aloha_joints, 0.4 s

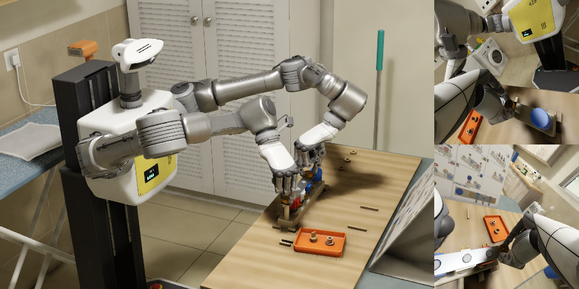R joints 112 50 -91 123 82 -98 132, 598 -99 106, 3 -1 -100, 77 -64 3, 9, tips 16 33 134, 17 67 136, 7 49 67, -12 47 60. L joints 96 46 -67 82 139 -89 -72, 597 58 106, -2 -4 -100, 69 72 -4, 9, tips 16 -33 134, 17 -68 136, 7 -49 67, -11 -46 60. Torso joints 534. Base. Camera 1183 -1477 954, -45 79 -42, 88 47 -6
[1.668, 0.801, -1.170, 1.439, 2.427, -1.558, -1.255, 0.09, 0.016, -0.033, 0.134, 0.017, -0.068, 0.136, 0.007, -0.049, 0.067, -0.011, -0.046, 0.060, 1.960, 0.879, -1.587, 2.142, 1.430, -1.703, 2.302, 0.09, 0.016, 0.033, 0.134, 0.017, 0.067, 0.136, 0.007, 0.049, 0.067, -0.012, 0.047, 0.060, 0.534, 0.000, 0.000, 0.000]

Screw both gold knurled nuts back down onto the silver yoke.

[1.675, 0.727, -1.153, 1.345, 2.436, -1.725, -1.413, 0.00, 0.017, -0.046, 0.130, 0.019, -0.053, 0.131, 0.007, -0.049, 0.067, -0.011, -0.046, 0.060, 2.013, 0.813, -1.633, 2.066, 1.553, -1.766, 2.463, 0.00, 0.016, 0.046, 0.130, 0.019, 0.054, 0.132, 0.007, 0.049, 0.067, -0.012, 0.047, 0.060, 0.533, 0.000, 0.000, 0.000]
